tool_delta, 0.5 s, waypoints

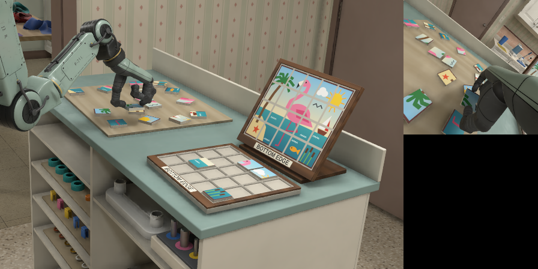R -169 553 1683, -1 100 0, 88 1 47, 27, tips 22 25 129, 22 87 131, 8 54 77, -14 51 69. Base. Camera 611, 2 35 94, 100 -7 0

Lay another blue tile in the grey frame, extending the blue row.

R369553499499500499485t500511497i502488496m500500500r500501499 B500500500
